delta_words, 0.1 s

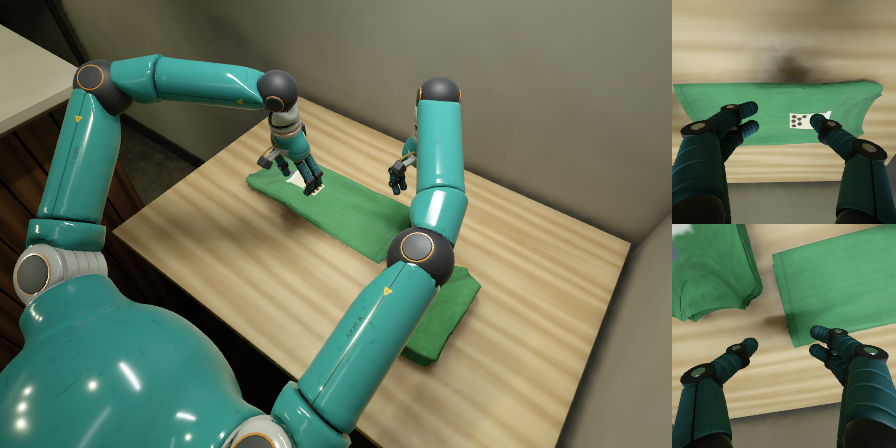R 155 647 593, -5 100 -5, -69 0 73, 57, tips 0 -38 145, 12 36 146, -12 37 147. L -97 641 643, 5 100 8, -75 -1 66, 57, tips 0 38 145, 12 -36 147, -12 -36 146. Base. Camera 1578, -1 78 62, 100 2 0

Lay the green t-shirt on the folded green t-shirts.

R left 1 near 2 cw 3 open 1t500500500i500500500m500500500 L right 2 down 1 near 10 ccw 3 open 1t500500500i500500500m500500500 B500500500
